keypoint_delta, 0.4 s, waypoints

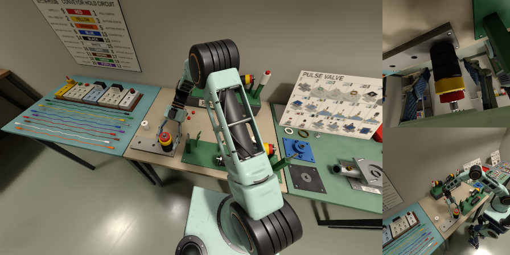R -125 575 331, -31 65 -70, 91 0 -41, 84. Base. Camera 657, 0 80 59, 100 0 0

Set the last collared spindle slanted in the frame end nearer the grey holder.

R500502501535500485464499517 B500500500
